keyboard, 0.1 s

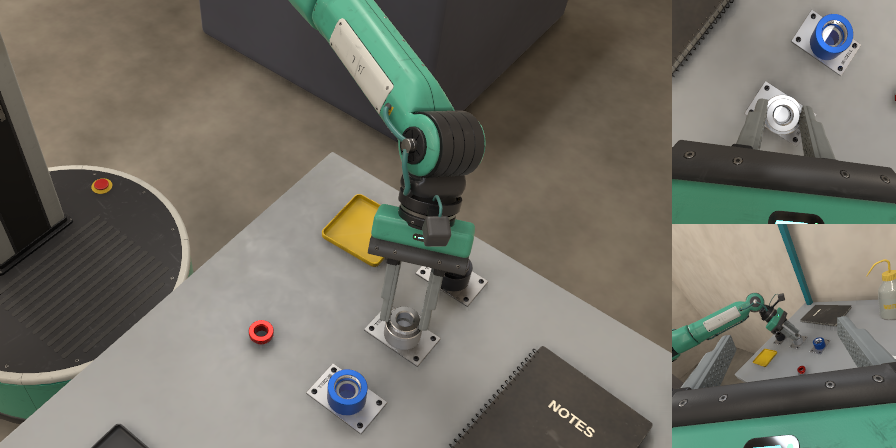R -311 526 441, 100 7 7, 5 22 -97, 110. L 111 798 522, -12 87 -47, -97 0 25, 35. Camera 845, 3 77 63, 100 -4 0

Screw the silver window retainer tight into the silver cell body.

L> x6
